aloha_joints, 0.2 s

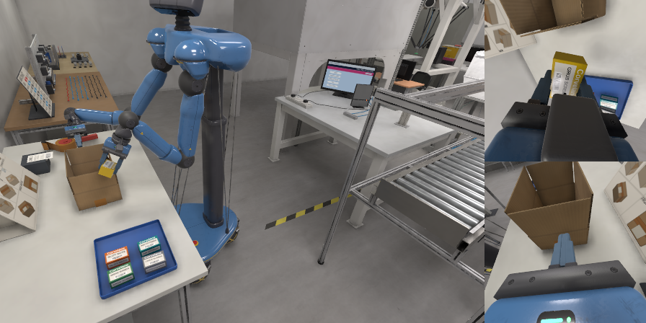R joints 21 28 70 63 -113 87, 565 -205 164, -1 88 -47, 100 1 -1, 0. L joints 0 3 141 -1 -114 -113, 463 217 247, 50 1 -87, -80 38 -46, 49. Torso joints 682. Base. Camera 474 1246 870, -46 -71 -53, -86 51 6
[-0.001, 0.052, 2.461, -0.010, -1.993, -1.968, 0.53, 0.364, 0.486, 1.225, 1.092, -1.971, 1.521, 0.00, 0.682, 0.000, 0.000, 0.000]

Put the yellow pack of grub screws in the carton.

[-0.122, 0.090, 2.424, -0.001, -1.994, -2.203, 0.42, 0.365, 0.486, 1.227, 1.093, -1.971, 1.522, 0.00, 0.682, 0.000, 0.000, 0.000]
